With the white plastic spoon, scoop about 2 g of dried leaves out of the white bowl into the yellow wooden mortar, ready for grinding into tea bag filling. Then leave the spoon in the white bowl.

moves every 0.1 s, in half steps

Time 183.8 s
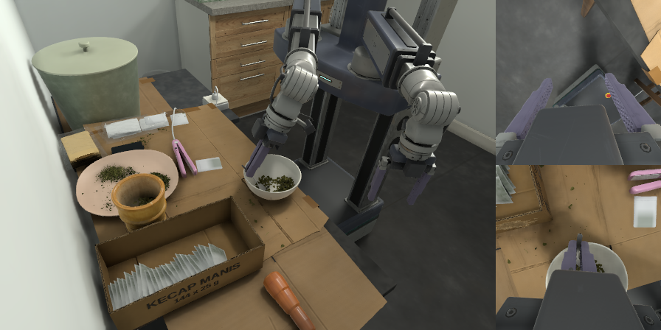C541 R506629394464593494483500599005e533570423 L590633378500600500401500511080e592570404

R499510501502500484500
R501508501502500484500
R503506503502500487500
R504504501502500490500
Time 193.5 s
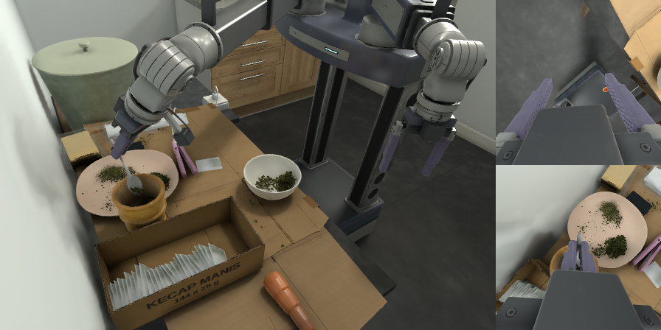C541 R440597373443579522542505591005e485547383 L590610378500600500401500511080e592547403

R526424486522486543500
R529418486520486544500
R530410485520484544500
R534404487522484546500
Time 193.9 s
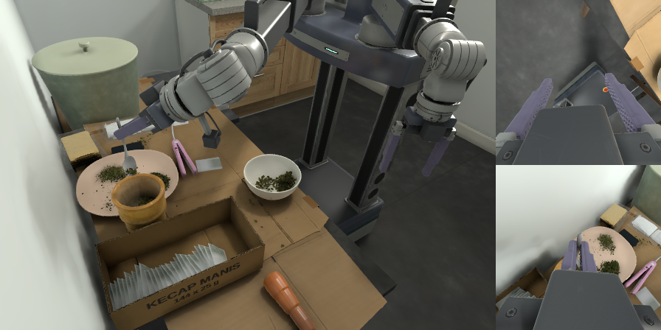C541 R445584370422558525532502595005e503547379 L590610378500600500401500511080e592547403

R534406489519486543500
R521438493511492528500
R506472500
hold
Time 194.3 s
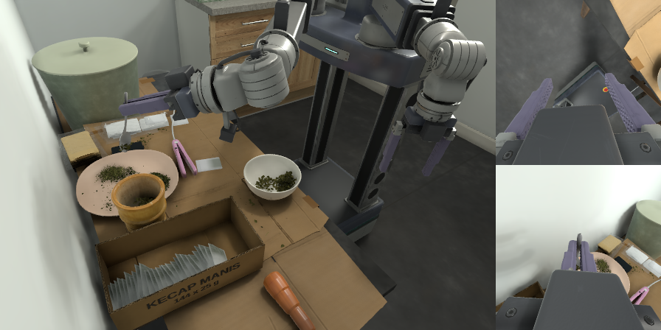C541 R451569368409534523524499597005e513547378 L590610378500600500401500511080e592547404

hold
hold
R514518514496500490500
R532538530495500480500
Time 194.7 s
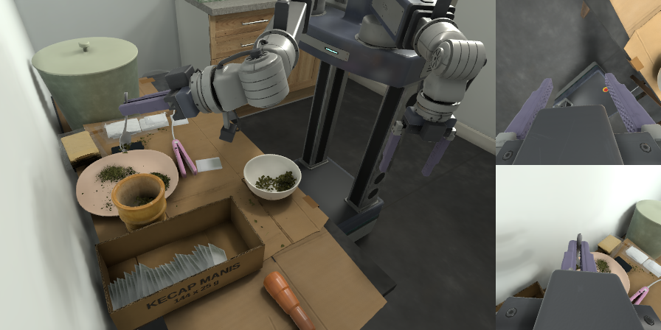C541 R451570368409536523524499597005e514547379 L590610378500600500401500511080e592547404

R554562548492498469500
R568576559491498459500
R577584565490500455500
R577580565488500453500
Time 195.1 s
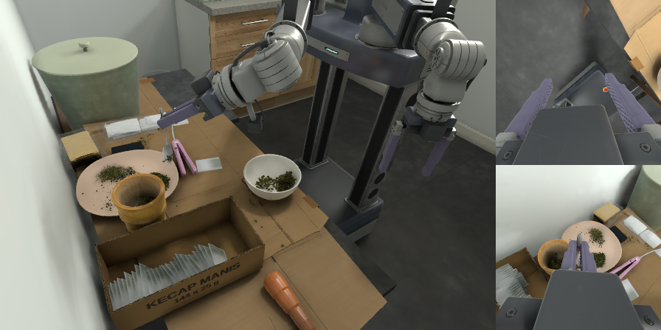C541 R465584379421559519523499597005e519547392 L590610378500600500401500511080e592547404

R577576565488500453500
R578570567488500453500
R579562565488500453500
R581556564488498453500
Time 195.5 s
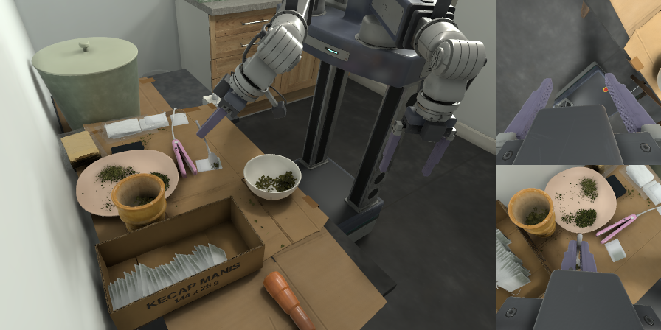C541 R481599393444582513522500597005e521547409 L590610378500600500401500511080e592547403

R582548562488498453500
R582540562490500455500
R568526551492500463500
R549516536493500473500
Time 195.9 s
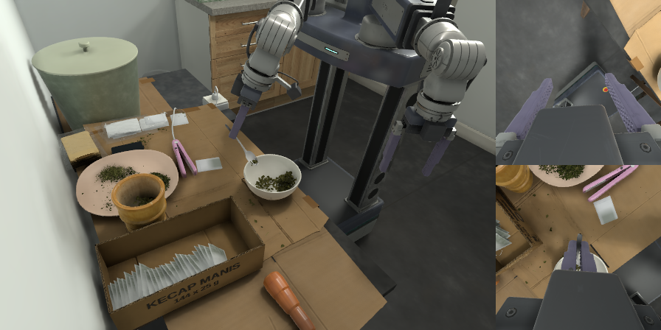C541 R497607405471596506522500598005e522547425 L590610378500600500401500511080e592547403

R525506520496500484500
R508502509
hold
hold
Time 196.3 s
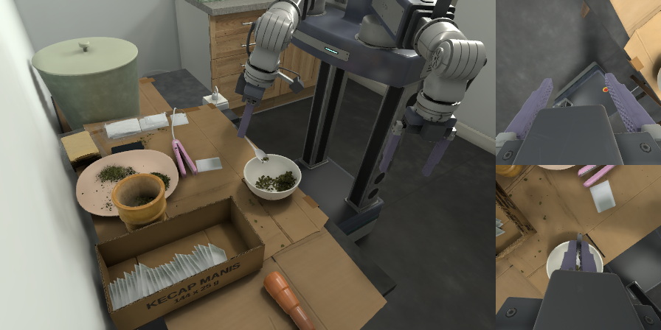C541 R501609407478597504522501598005e521547429 L590610378500600500401500511080e592547403

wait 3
R499498501
hold
hold
R499502501 L499500501
R499514501e499514499 L499512501e501514499
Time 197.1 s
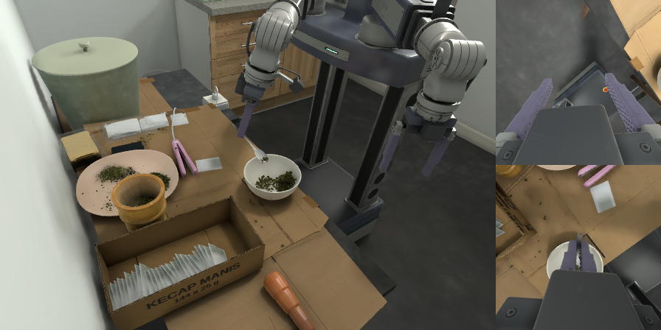C541 R501609407478597504522501598005e521548429 L590610378500600500401500511080e592548403

R499530501e499532499 L499530501e501532499
R499546501e497542500 L499546501e501542499
R499558501e494548500 L499556501e501548499
R499558501e494548500 L500558503e501548499
